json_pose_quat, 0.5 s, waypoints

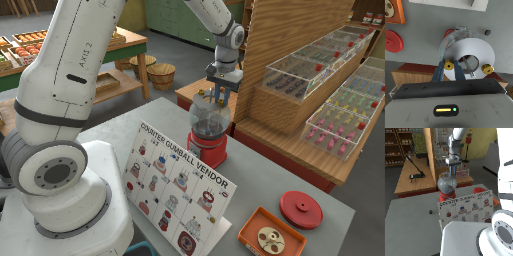R 565 185 329, 0 0 -100, -54 84 0, 24. Base. Camera 191 -361 722, 34 70 -63, 91 -42 2
{"arm": {"position": [0.565, 0.185, 0.329], "rotation": [0.003, -0.281, 0.960, 0.001], "gripper": 0.024}, "base": [0.000, 0.000, 0.000]}

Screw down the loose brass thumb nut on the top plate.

{"arm": {"gripper": 0.039}}
